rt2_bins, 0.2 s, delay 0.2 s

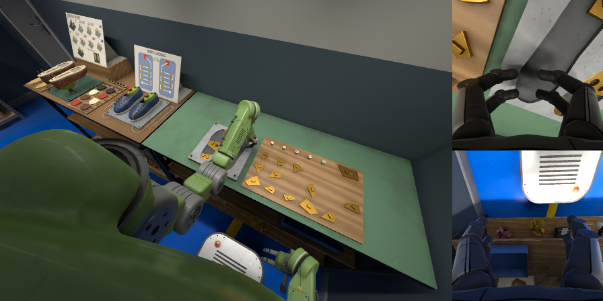R 189 -188 686, 0 0 -100, 0 100 0, 126, tips 18 -74 147, 18 74 147, -18 74 147, -18 -74 147. L 593 183 869, 6 2 -100, -47 88 -1, 27, tips 18 21 131, 18 -22 131, -18 -22 130, -18 21 130. Base. Head 27 54. Camera 97 33 1533, 52 26 -81, 46 -89 0

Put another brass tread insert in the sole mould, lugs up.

0 128 128 128 128 128 128 0 128 128 128 128 128 128 128 128 128 128 128 128 113 97 128 128 128 131 201 128 128 128 128 128 128 128 128 128 128 128 128 128 128 128 128 128
